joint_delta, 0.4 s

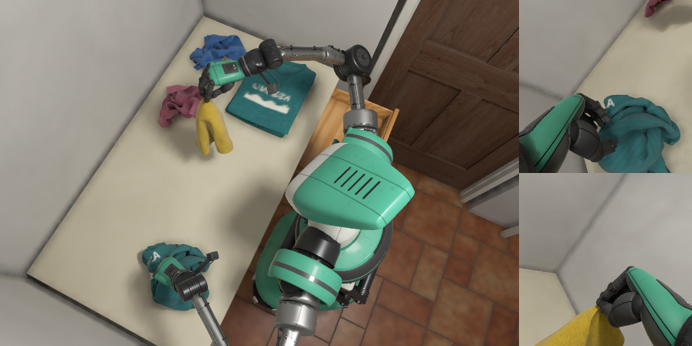R joints 113 65 -70 111 101 -46 8, 525 -115 1240, 39 42 -82, 58 57 58, 0, tips 14 45 121, 22 47 124, 3 47 126, -13 47 122, -28 49 109. L joints 56 109 -47 136 79 -50 26, 410 346 962, 2 10 -99, -98 20 1, 28, tips 15 -25 124, 21 -68 125, 4 -69 125, -13 -68 122, -27 -71 109. Torso joints 218. Base. Camera 136 351 2187, 15 -32 -93, -89 -45 2

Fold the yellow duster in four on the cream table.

R500501500501501500500501t506525486i497480489m503490494r500500500l500500500 L275329661513292590798499t500500500i500499500l500501500 B500500500
